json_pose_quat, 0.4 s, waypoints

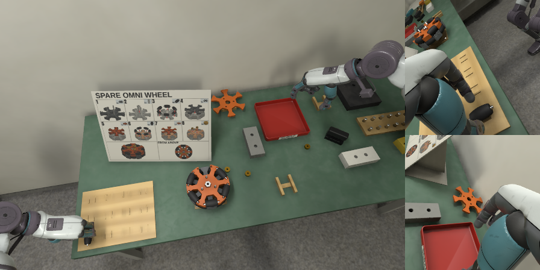R 780 -383 992, 1 0 -100, 77 64 1, 56, tips 22 6 153, 21 110 154, 9 54 92. L 666 500 834, 1 0 -100, 20 98 0, 19, tips 21 -30 153, 23 -86 154, 9 -54 92. Base. Camera 397 148 1687, 48 -16 -86, -36 -93 -3
{"right": {"position": [0.780, -0.383, 0.992], "rotation": [0.004, 0.425, 0.905, 0.004], "gripper": 0.056, "thumb": [0.022, 0.006, 0.153], "index": [0.021, 0.110, 0.154], "middle": [0.009, 0.054, 0.092]}, "left": {"position": [0.666, 0.500, 0.834], "rotation": [0.003, 0.102, 0.995, 0.002], "gripper": 0.019, "thumb": [0.021, -0.030, 0.153], "index": [0.023, -0.086, 0.154], "middle": [0.009, -0.054, 0.092]}, "base": [0.000, 0.000, 0.000]}

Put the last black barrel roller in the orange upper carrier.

{"right": {"position": [0.779, -0.383, 0.992], "thumb": [0.022, 0.005, 0.153], "index": [0.021, 0.111, 0.154], "middle": [0.009, 0.054, 0.093]}, "left": {"position": [0.666, 0.498, 0.811], "rotation": [0.005, 0.102, 0.995, -0.002], "gripper": 0.010, "thumb": [0.021, -0.038, 0.153], "index": [0.023, -0.081, 0.154]}}
